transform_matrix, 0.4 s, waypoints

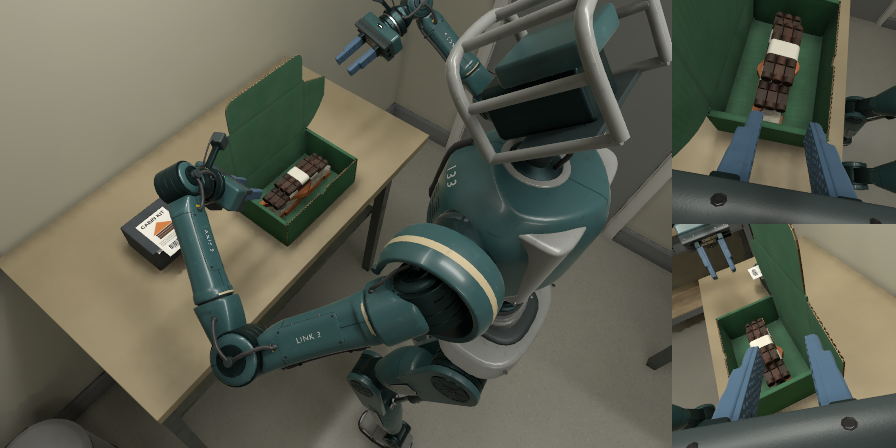R 509 -206 276, 28 86 -43, 95 -31 0, 36. L 486 159 190, -1 -69 -72, -100 2 0, 36. Base. Camera -5 572 973, 31 -48 -82, -80 -60 5
right matrix: 0.132 0.951 0.278 0.509 0.407 -0.308 0.860 -0.206 0.904 -0.001 -0.428 0.276; gripper: 0.036
left matrix: -0.010 -1.000 -0.012 0.486 -0.720 0.015 -0.694 0.159 0.694 0.001 -0.720 0.190; gripper: 0.036
base: 0.000 0.000 0.000

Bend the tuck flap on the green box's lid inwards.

right matrix: 0.030 0.996 0.086 0.560 0.300 -0.091 0.950 -0.170 0.953 -0.002 -0.301 0.310
left matrix: -0.010 -1.000 -0.013 0.533 -0.714 0.016 -0.700 0.226 0.701 0.003 -0.714 0.222
